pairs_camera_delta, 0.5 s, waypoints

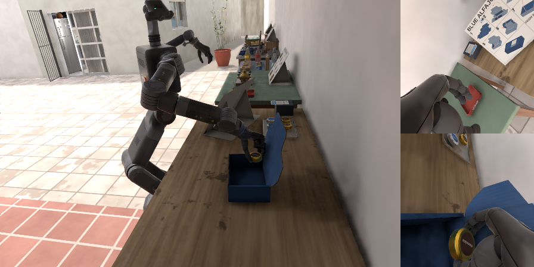R 235 96 1094, 29 94 15, 78 -33 54, 49, tips 15 15 124, 24 80 125, 6 79 125, -10 43 56, -22 42 51. L 41 -531 1903, 22 77 60, -85 -15 51, 44, tips 15 -17 124, 23 -76 125, 6 -76 125, -10 -40 67, -21 -39 59. Base. Camera 664, -8 -90 -42

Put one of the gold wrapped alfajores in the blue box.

R: position x=+4 y=+60 z=+27 grip=-15 thumb thumb_x=+2 thumb_y=+14 thumb_z=-2 index index_x=-1 index_y=-9 index_z=-1 middle middle_x=+0 middle_y=-6 middle_z=-1 ring ring_x=+0 ring_y=-1 ring_z=+0 little little_x=+0 little_y=+0 little_z=+0 | L: position x=+0 y=+0 z=+0 grip=+1 thumb thumb_x=+0 thumb_y=+0 thumb_z=+0 index index_x=+0 index_y=+0 index_z=+0 middle middle_x=+0 middle_y=+0 middle_z=+0 ring ring_x=+0 ring_y=+0 ring_z=+0 little little_x=-1 little_y=+0 little_z=-1 | base forward=+0 left=+0 turn_left=+0.0
